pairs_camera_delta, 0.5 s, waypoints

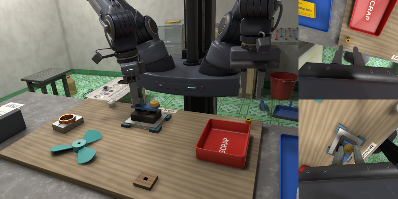R -43 -3 748, 16 92 37, -14 -35 93, 25. L 272 -18 641, 9 92 39, -96 -4 29, 26. Base. Camera 386, -9 -91 -40

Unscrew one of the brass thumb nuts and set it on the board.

R: position x=+0 y=+0 z=+1 rotation rx=-2.5 ry=-12.4 rz=-4.9 grip=+15 | L: position x=+0 y=+0 z=+0 | base forward=+0 left=+0 turn_left=+0.0
